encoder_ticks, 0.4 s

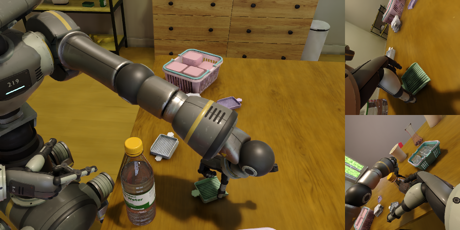R joints 50 35 -11 135 -101 68 -90, 519 -45 240, -22 96 -15, 94 17 -30, 61, tips 13 -11 103, 13 89 104, 5 37 62, -9 34 56, -18 32 50. L joints 117 -9 144 30 26 108 -45, 691 214 39, -13 -23 -97, 87 -50 0, 52, tips 13 5 104, 12 -84 105, 5 -36 62, -9 -34 56, -18 -33 50. Torso joints 177. Camera 899 -215 626, -49 62 -61, 79 62 0
2612,2450,1923,3579,901,2821,1019,61,13,-11,103,13,89,104,5,37,62,-9,34,56,-18,32,50,3379,1950,3684,2391,2341,3272,1541,52,13,5,104,12,-84,105,5,-36,62,-9,-34,56,-18,-33,50,177

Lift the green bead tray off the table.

2612,2449,1922,3578,901,2820,1018,61,13,-10,103,14,89,104,5,36,63,-9,34,56,-18,32,50,3362,1953,3682,2379,2343,3265,1541,52,13,5,104,12,-84,105,5,-36,62,-9,-34,55,-18,-33,49,177
